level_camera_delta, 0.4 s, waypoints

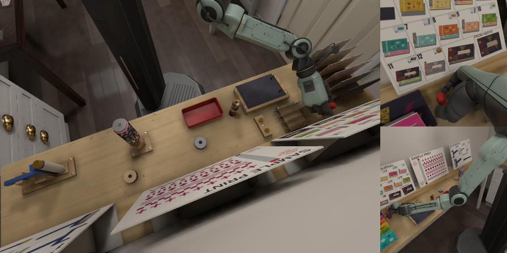R 520 686 342, 74 64 -19, -24 0 -97, 21, tips 20 28 149, 20 84 150, 8 52 89, -13 49 80. Base. Camera 740, -4 93 36, 100 4 0

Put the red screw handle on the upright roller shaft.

R501501500500500500491t500507500i500494500m500500500r500499499 B500500500
